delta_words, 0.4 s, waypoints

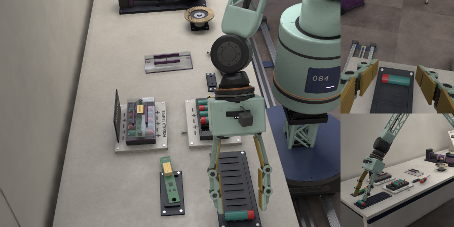R 111 855 620, 3 82 -57, -100 0 -5, 86. Camera 933, -4 68 73, 100 6 0

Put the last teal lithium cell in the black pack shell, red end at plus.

R left 1 down 36 away 4 cw 1
